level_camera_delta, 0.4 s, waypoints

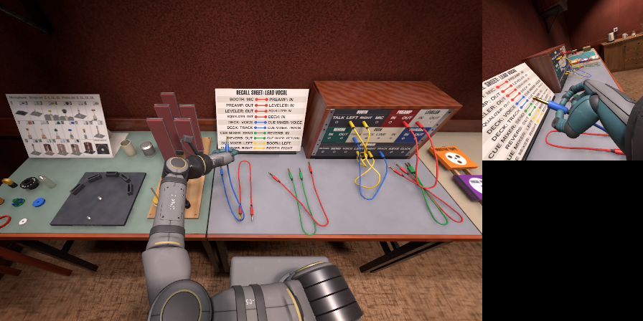R -47 478 466, 11 48 87, 99 0 -13, 1, tips 15 29 90, 17 48 91, 6 37 54. Base. Head 0 49. Camera 709, 0 75 66, 100 0 0

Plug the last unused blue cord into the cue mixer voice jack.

R496389482541501494499t501509495i500491494m500500500
